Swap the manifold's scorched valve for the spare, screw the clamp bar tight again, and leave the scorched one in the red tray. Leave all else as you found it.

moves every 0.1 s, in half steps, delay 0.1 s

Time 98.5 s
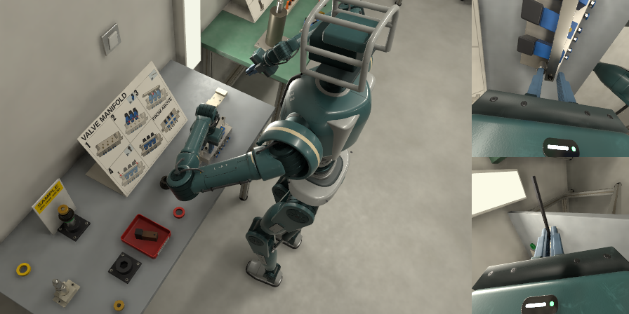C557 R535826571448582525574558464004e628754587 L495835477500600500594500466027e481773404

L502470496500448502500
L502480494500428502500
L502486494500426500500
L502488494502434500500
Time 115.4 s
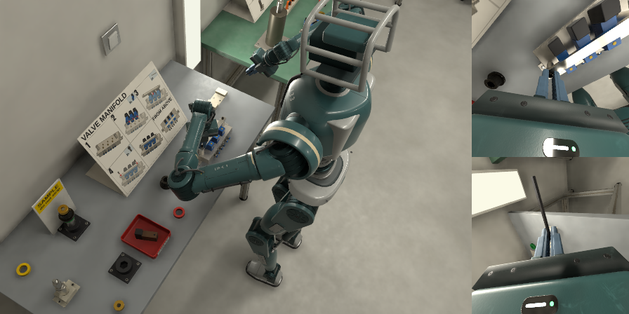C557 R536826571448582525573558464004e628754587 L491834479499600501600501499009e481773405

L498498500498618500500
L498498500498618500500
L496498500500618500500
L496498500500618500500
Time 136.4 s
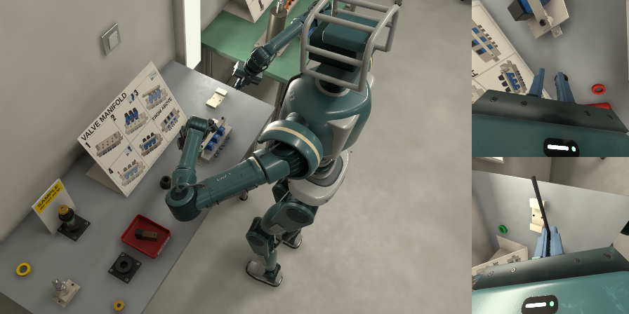C557 R521827545473595513596528497004e588760586 L475826462476596516547526416024e486761378

R448502407494460468500 L468516466536408496500
R448500407492458470500 L470516466538410494500
R453500413488460473500 L470514464540412492500e527496458
R468500444491474483500 L468514464542412491500
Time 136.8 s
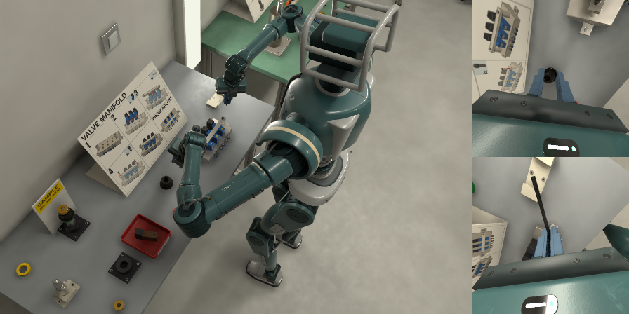C557 R510828524495600503596504527004e564761573 L469830455468592522589538474024e492762368

R489500479 L468514466543412489500
L470514466545414487500
L470514466547416487500
L472514468547424487500
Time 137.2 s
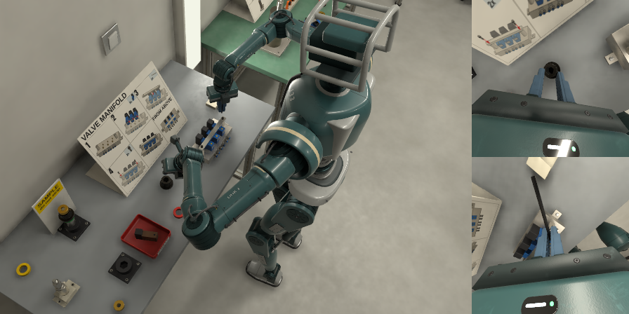C557 R508828520500600500594500534004e561761571 L462833447458587528585526545024e498762360

L476512471543434487500
L483508479531452490500
L489504491518474495500
L496502496508488498500
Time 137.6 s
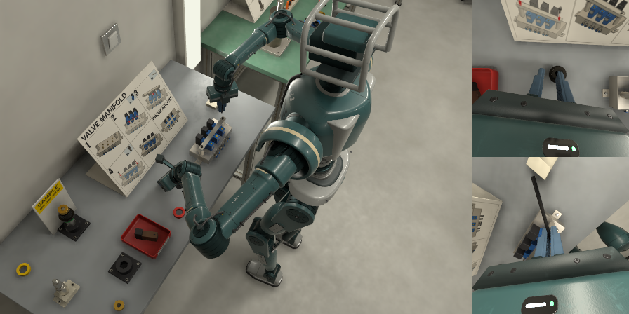C557 R508828520500600500594500534004e561761571 L457835441452582532558502581024e502761356

hold
hold
hold
hold
R498502496500456500500
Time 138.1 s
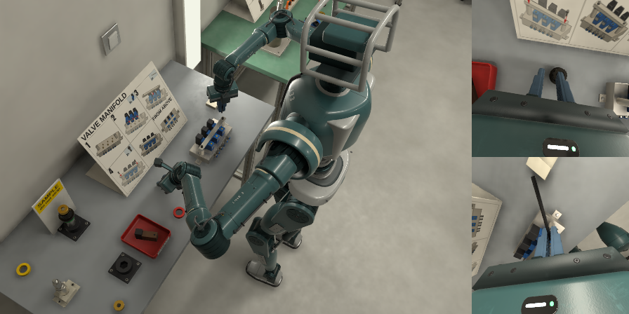C557 R508828520500600500594500534004e561761571 L457835441452581532556500583024e502761356

R498504492500412500500
R497504488500398502500
R499506488500398502500
R501506488500396500500
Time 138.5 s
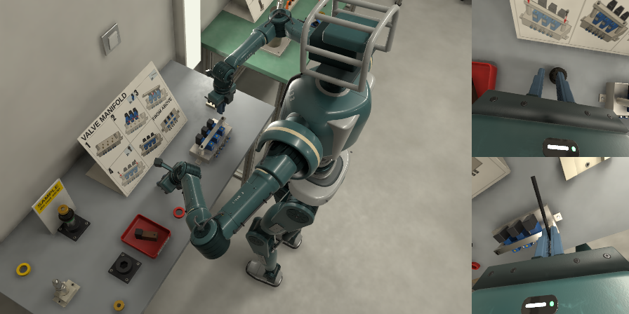C557 R507829517499600500549501587004e559760570 L457835441452581532556500583024e502761356

R501506488500396500500
R503504488500398500500
R503506488500404500500
R502508492500440502500
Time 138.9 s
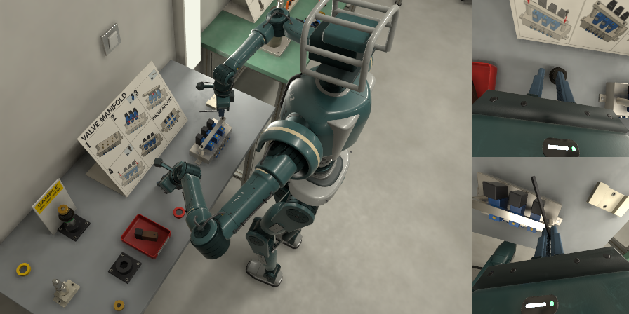C557 R508830515500600500483500599004e558758569 L457835441452581532556500583024e502761356

R500510498
R502512500500496500500
R500512500
hold
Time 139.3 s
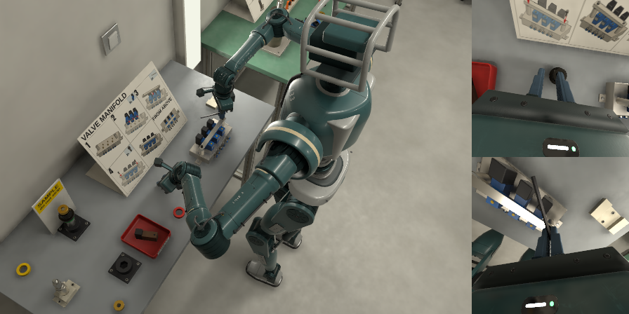C557 R508831514499600500466500594004e557758568 L457835441452581532556500583024e502761356

hold
L498500500
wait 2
R502506498
R502502498
R502504498
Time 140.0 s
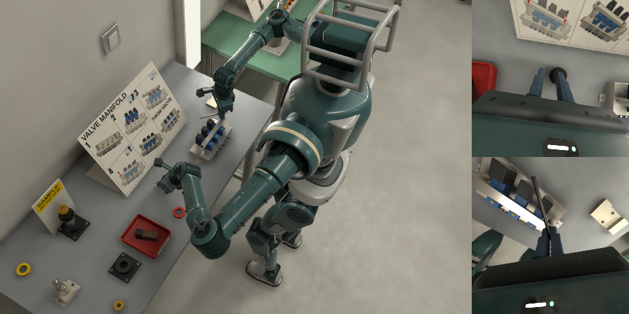C557 R508832514499600500465500594004e557758568 L457835441452581532556500583024e502761356

R502506500500510500500
R500508502500548500500
R500510504500588498500
R502512506500608498500
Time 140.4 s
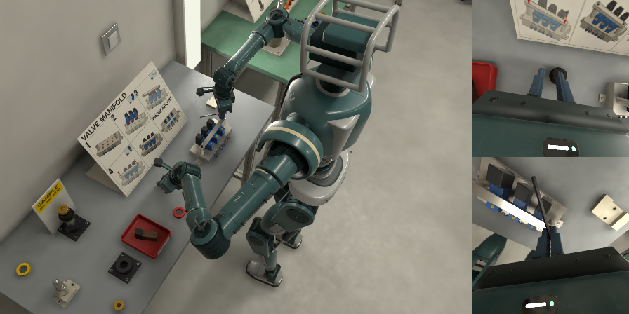C557 R508832514499600500480500598004e557759568 L457835441452581532556500583024e502761356

R502512506498612498500
R504512506498612500500
R504512506500612500500
R506510504500612498500
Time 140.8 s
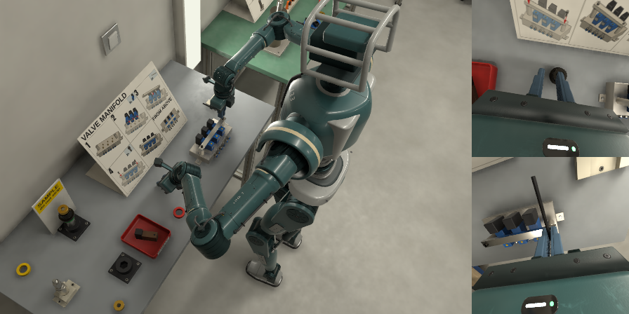C557 R508832516499600500566501575004e559763569 L457835441452581532556500583024e502761356

R506510504500608498500
R506510502500592498500
R506510502500574498500
R504510500500564500500
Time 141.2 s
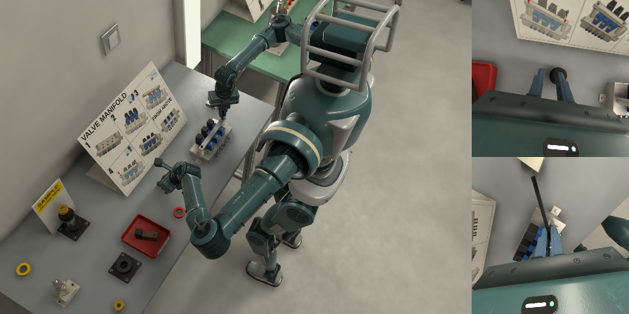C557 R509832516500600500598500518004e561766570 L457835441452581532556500583024e502761356

R504510500500562500500
R504510500500562498500
R504510500500564498500e504508500
R504510500500564498500
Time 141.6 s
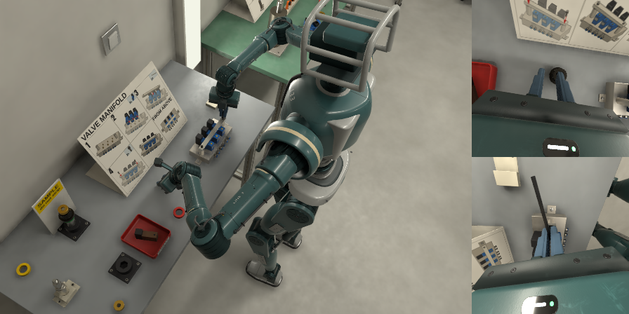C557 R510832516500600500596500472004e562768570 L457835441452581532556500583024e502761356

R504510498500562500500
R504510498500562500500
R504510498500562498500
R504510498500562498500
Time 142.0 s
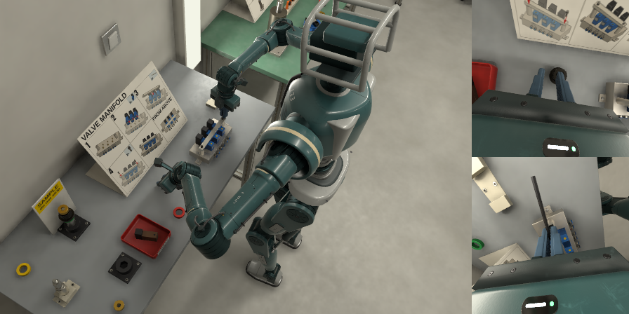C557 R510832516499600500573500432004e563770569 L457835441452581532556500583024e502761356

R502510498500564498500
R502510498500564498500
R502510498500562498500
R502510496500562500500
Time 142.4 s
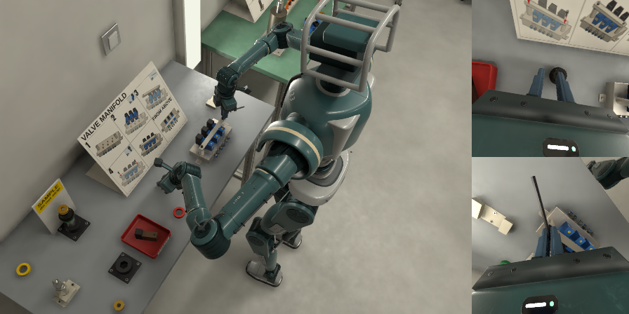C557 R511833515500600500529500404004e564774568 L457835441452581532556500583024e502761356

R502504496500562500500
R500504496500562498500
R500504496500562498500
R500504498498562500500
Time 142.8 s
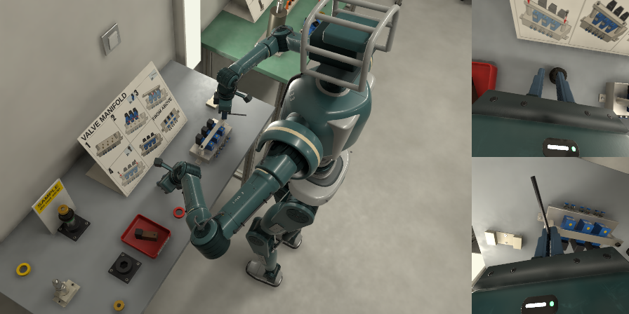C557 R511833514500600500489500401004e564776567 L457835441452581532556500583024e502761356

R500504498498562500500
R498504498500562498500
R498504498500560498500
R498504498500546500500
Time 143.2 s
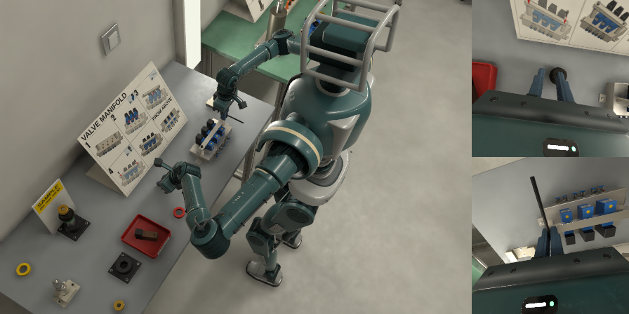C557 R511833514500600499441500419004e565780566 L457835441452581532556500583024e502761356

R500504500500530500500
R500504500500524500500
R500504500500524500500
R500504500500522500500
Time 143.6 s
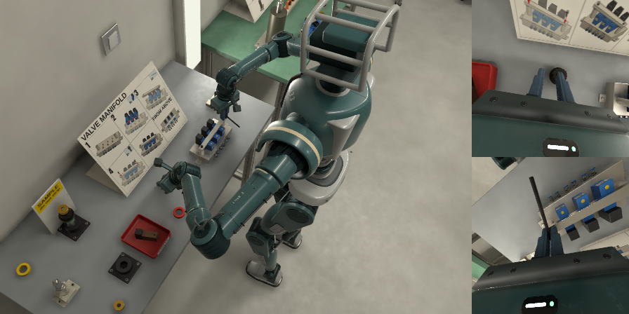C557 R511833513500600499426499433004e565781565 L457835441452581532556500583024e502761356

R500504500500522500500
R500504500500522500500
R500504500500522498500
R500504500500522498500
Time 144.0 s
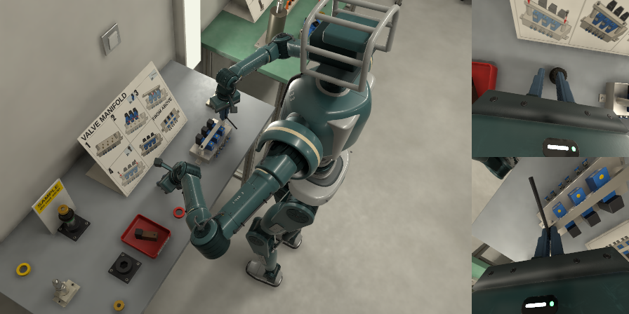C557 R510833513500600499415499447005e566783564 L457835441452581532556500583024e502761356

R500504500500522500500
R500504500500522500500
R500500500500496500500
hold
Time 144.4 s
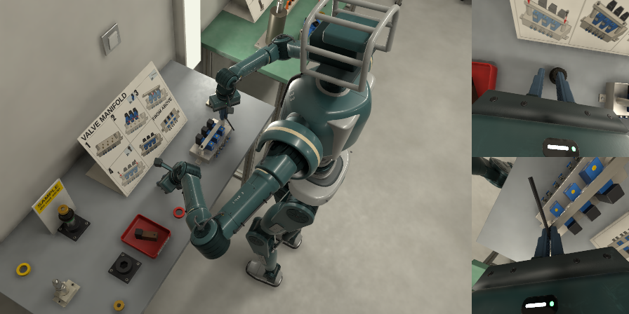C557 R510833513500600499409499458005e566783564 L457835441452581532556500583024e502761356

hold
hold
hold
R498500500500524500500
R496500500500544500500
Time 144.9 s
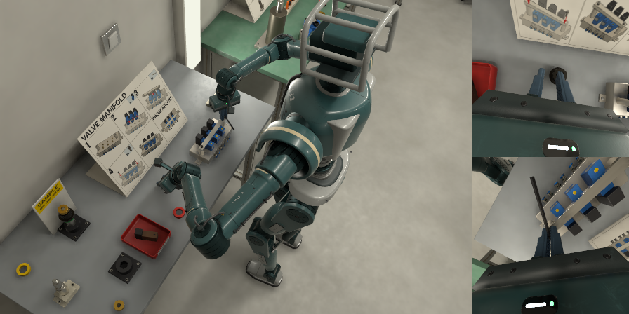C557 R510833513500600499412499453004e566783564 L457835441452581532556500583024e502761356

R496502500500532500500
R498502500500512500500
hold
hold
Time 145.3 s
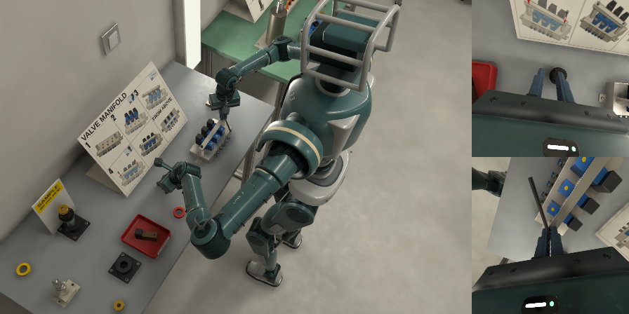C557 R510833513500600499404499472005e566784563 L457835441452581532556500583024e502761356

R498502500500518500500
R496502500500532500500
R498502500500526500500
hold
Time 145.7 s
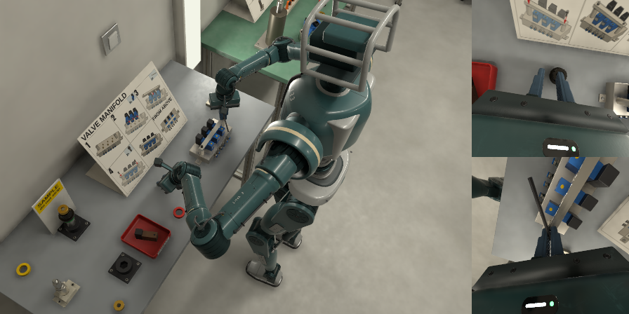C557 R510833513500600499401499486005e566786562 L457835441452581532556500583024e502761356

hold
R498500500500526500500
R496500500500548498500
R496500500500536498500
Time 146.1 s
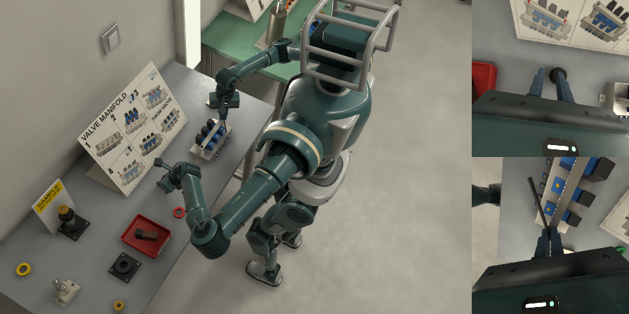C557 R510833513499600499400499495005e567786562 L457835441452581532556500583024e502761356

R498500500500514500500
hold
hold
R496500502500528500500
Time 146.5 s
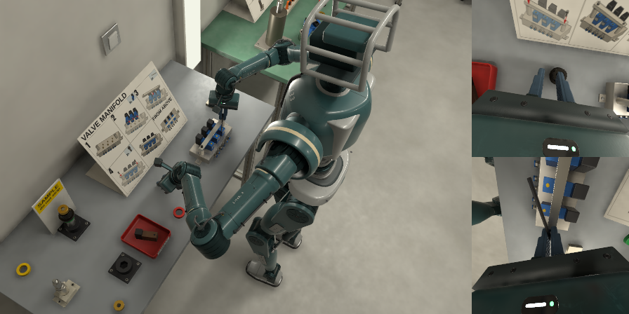C557 R509833513499600499401500511005e567787561 L457835441452581532556500583024e502761356

R496500502500550500500
R496500502500538500500
R496500500500516498500
hold
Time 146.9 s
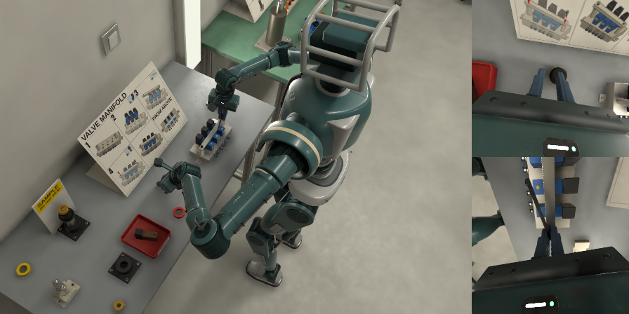C557 R509833513499600499406499533005e567789560 L457835441452581532556500583024e502761356

hold
R496500502500526500500
R496500502500546500500
R496500502500534500500
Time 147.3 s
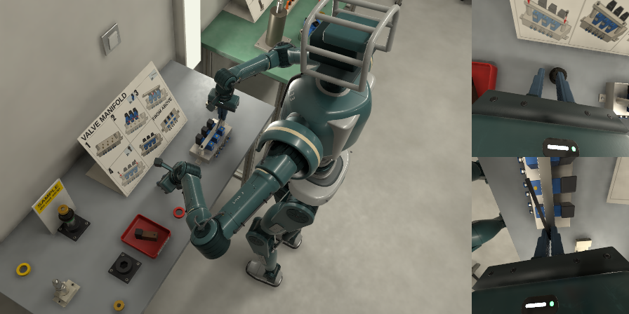C557 R509833513500600499408500540005e567790560 L457835441452581532556500583024e502761356

hold
hold
R498500500500470500500
R498498500500442500500
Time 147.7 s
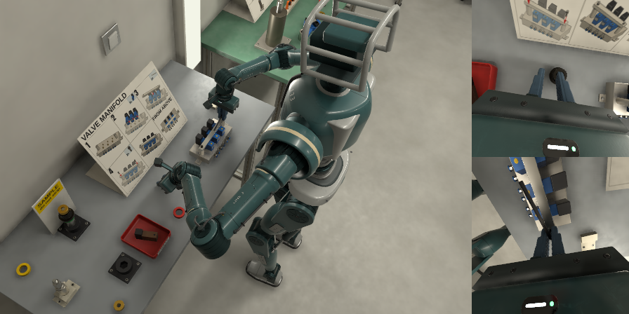C557 R509833513499600499413500550006e567790559 L457835441452581532556500583024e502761356

R500486500500458500500
R498474498500478500500
R493478490500454500500
R487490481500420502500
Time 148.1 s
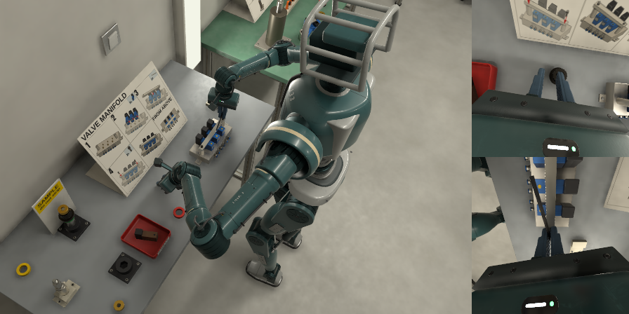C557 R509829513500600499402500521004e565786561 L457835441452581532556500583024e502761356

R485498477502404502500
R485498477502400502500
R485496477500400500500
R485496479500402500500
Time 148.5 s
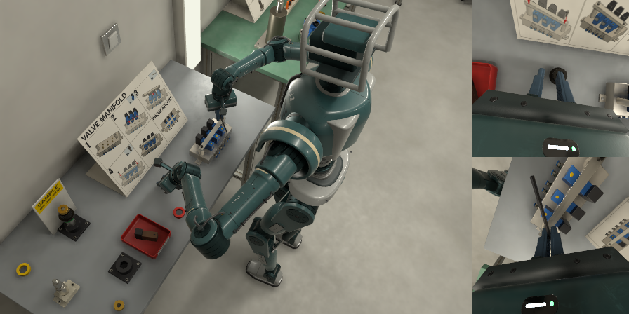C557 R506829509499600500409499459004e560782560 L457835441452581532556500583024e502761356

R485498477500402502500
R485498477500400502500
R485496479500400500500
R485496479500402500500
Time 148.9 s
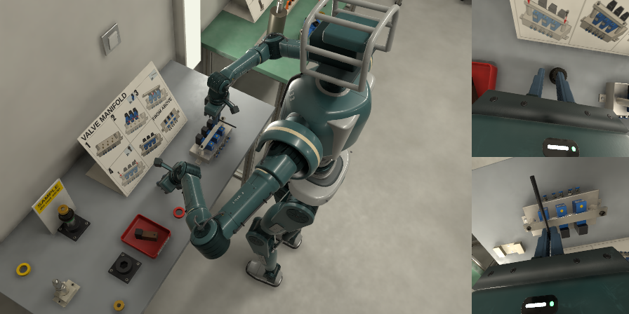C557 R502828504499600500462499408004e555776558 L457835441452581532556500583024e502761356

R485498477500402502500
R485498477500400502500
R485496477500400500500
R483496477500402502500
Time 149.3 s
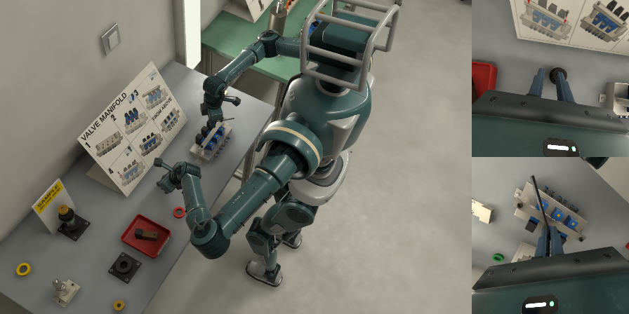C557 R499827498500600499544500410004e548770554 L457835441452581532556500583024e502761356

R483498477500400502500
R485498479500400502500
R485496479500402500500
R485496479500402500500
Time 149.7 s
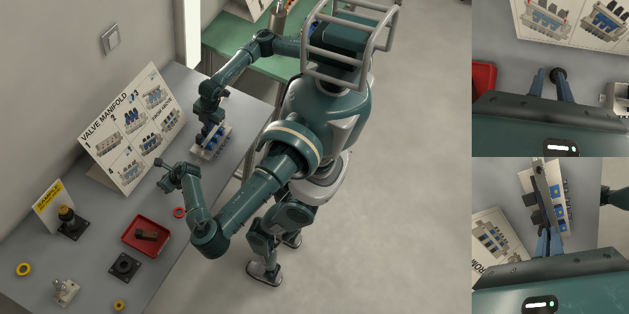C557 R495827493499600499593500464004e544766549 L457835441452581532556500583024e502761356

R485498477500400502500
R485500477500400502500
R485500479500400500500
R485500479500400500500
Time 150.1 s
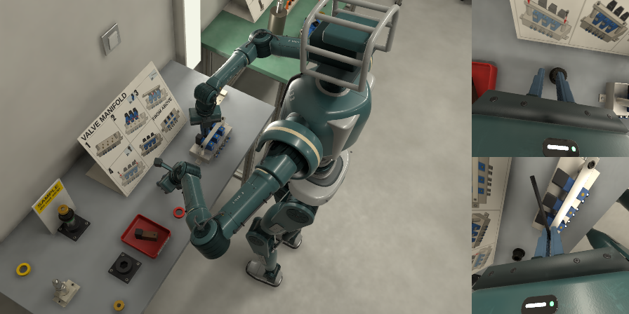C557 R492826488500600499592501538004e540763544 L457835441452581532556500583024e502761356

R485500477500400502500
R483502477500400502500
R483502477500402502500
R485504477500402502500
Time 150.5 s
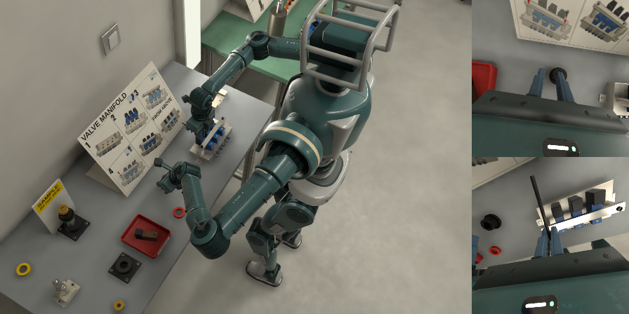C557 R488827483500600499541501591004e537760538 L457835441452581532556500583024e502761356

R487504481500410502500
R487502483500420500500
R491502489500444500500
R496502494500470502500
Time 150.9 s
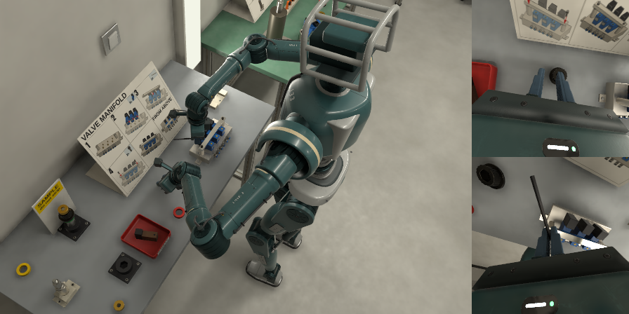C557 R485827479500600499479501598004e536760533 L457835441452581532556500583024e502761356

R498500498500488502500
hold
hold
hold
hold
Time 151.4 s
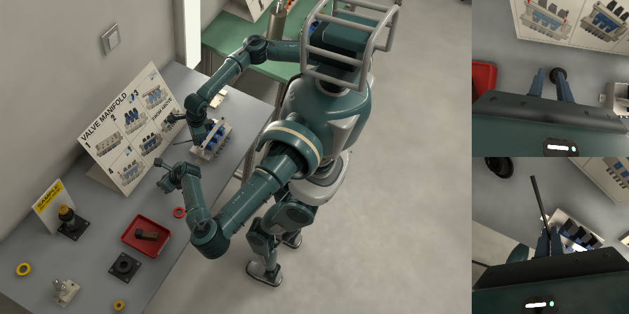C557 R485828478499600499470501595004e535759533 L457835441452581532556500583024e502761356

R516510501502488500500
R528518502502480500500
R520516503502486500500
R506512502
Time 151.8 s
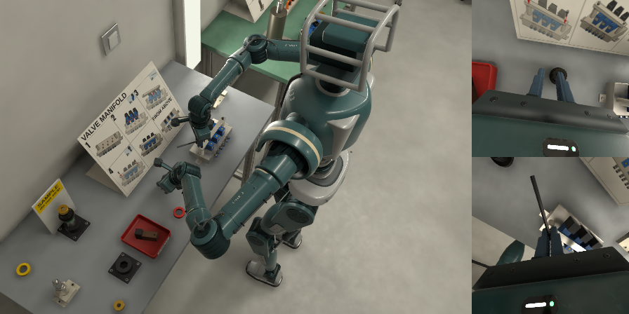C557 R488830479499600500461499592004e536760535 L457835441452581532556500583024e502761356

R502512500
R500512500
R500508500
hold
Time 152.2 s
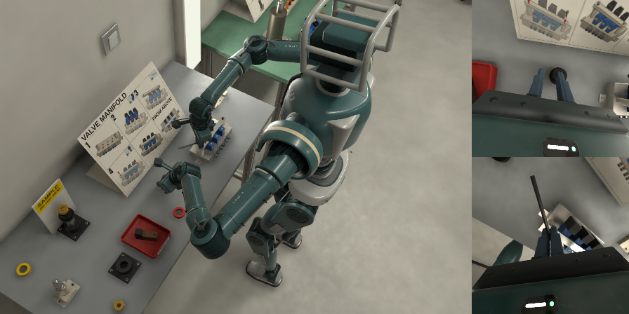C557 R489832479500600501461499592004e536761535 L457835441452581532556500583024e502761356

hold
R498508502498546500500e504516502
R498510504498592502500e506518506
R498508506500610502500e506520504
R500504506500612500500e506516504
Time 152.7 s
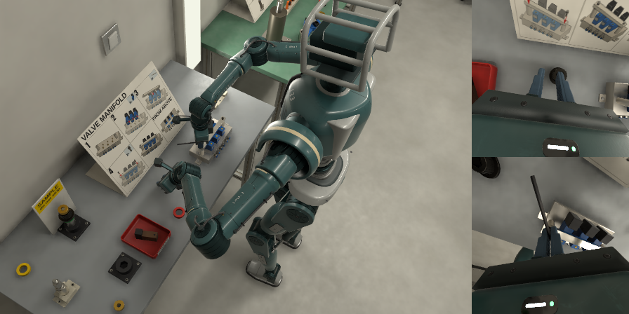C557 R489832480499600501504499600005e537764535 L457835441452581532556500583024e502761356

R500504506498612500500
R502504506498606500500
R500504504500574500500
R500504502500542500500
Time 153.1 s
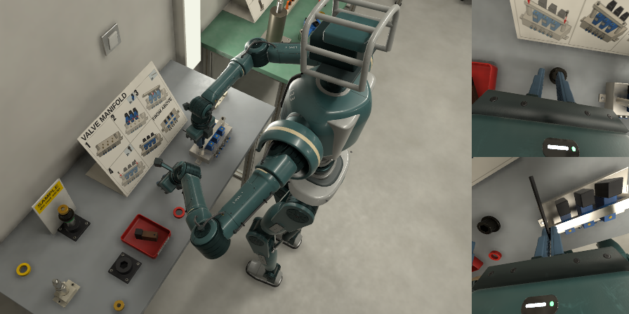C557 R489833480499600501568500573005e538766536 L457835441452581532556500583024e502761356

R500504502500526500500
R500504502500524500500
R500504502500524500500
R500504502500522500500
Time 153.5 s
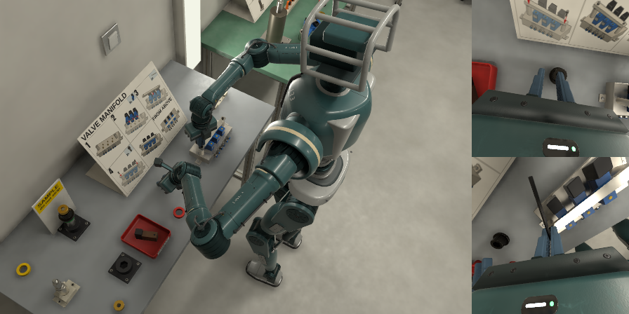C557 R489833481500600501585500552005e538767536 L457835441452581532556500583024e502761356

R500504502500522500500
R500504502500524500500
R500504502500524500500
R500504502500522500500
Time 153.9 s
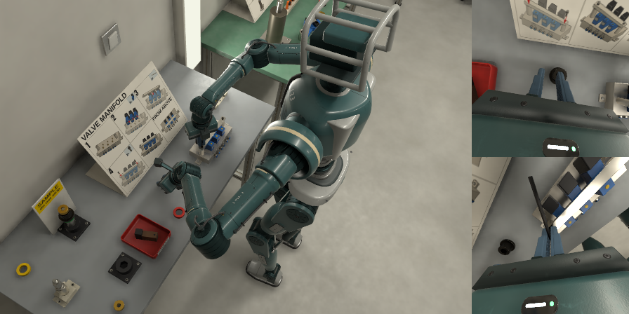C557 R490833481500600501592500540005e538767536 L457835441452581532556500583024e502761356

R500504502500522502500
R500504502500526502500
R500504502498542500500
R502504502498554500500
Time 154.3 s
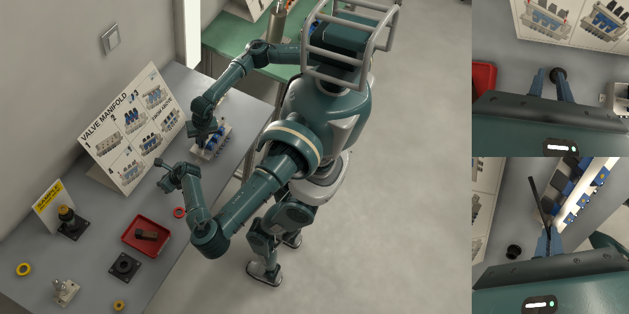C557 R490833481499600501597500524005e539767536 L457835441452581532556500583024e502761356

R500504502500548500500
R500504500500532500500
R500504500500526502500
R500504500500524502500
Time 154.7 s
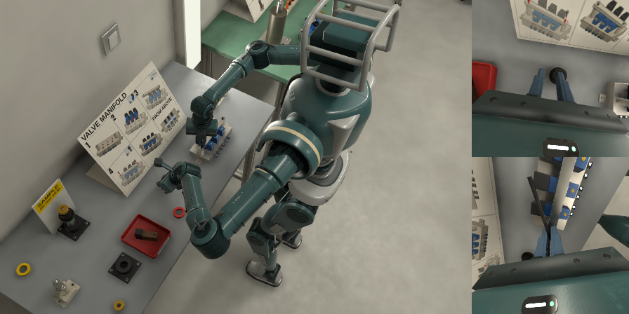C557 R490833481500600501600500493005e539769537 L457835441452581532556500583024e502761356

R500504500500524500500
R500504500500524500500
R500504500500522500500
R500504500498522502500
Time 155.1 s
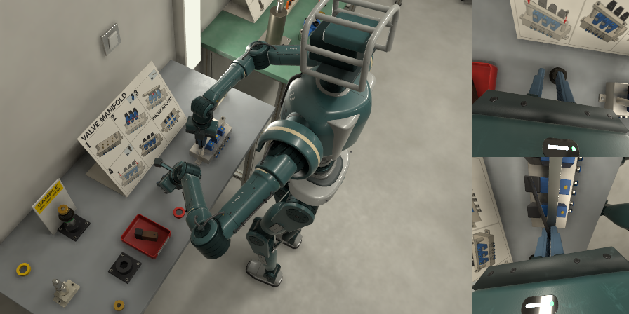C557 R491833481500600501597500475005e539769536 L457835441452581532556500583024e502761356

R500504500498524502500
R500504500500524500500
R500500500500496500500
hold
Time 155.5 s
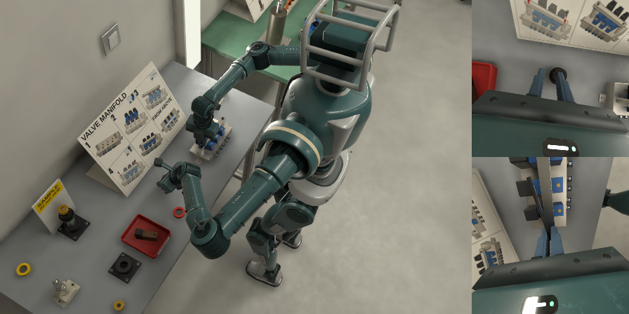C557 R491833481500600501593500462005e540770537 L457835441452581532556500583024e502761356

hold
hold
hold
R500500500500540500500
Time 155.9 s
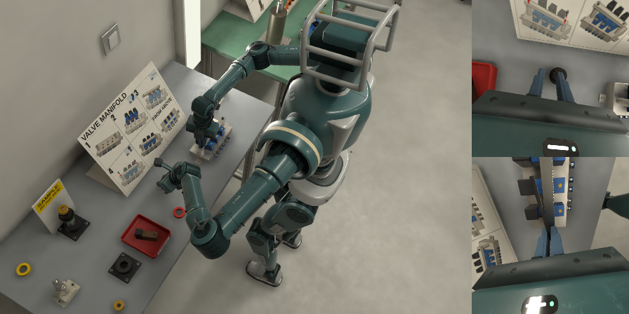C557 R491833481500600501594501467004e540770537 L457835441452581532556500583024e502761356

R502500498500572500500
R502500498500554500500
R500500500
hold
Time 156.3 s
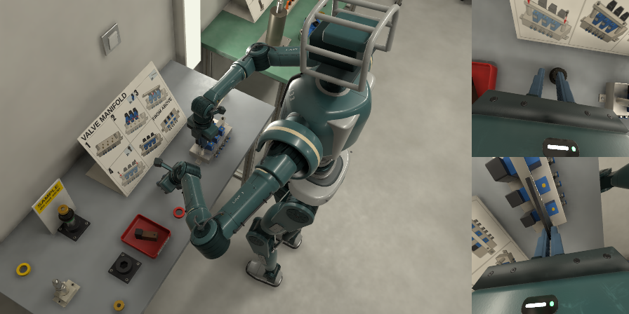C557 R491833481501600501578500437005e540771537 L457835441452581532556500583024e502761356

hold
R500500500500518502500
R500500500500526502500
R498500500500486502500
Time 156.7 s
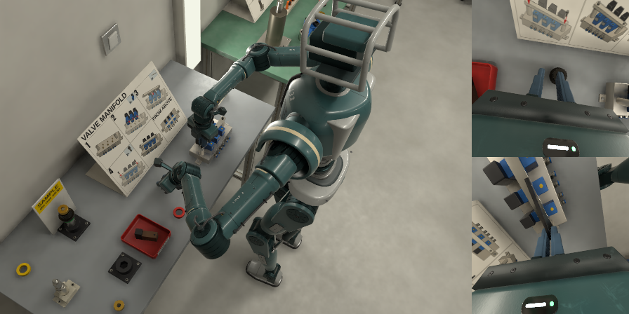C557 R491833481500600501572500430006e540771537 L457835441452581532556500583024e502761356

R498498502500442502500
R498486502500452500500
R500472502500488500500
R503468510497536508500
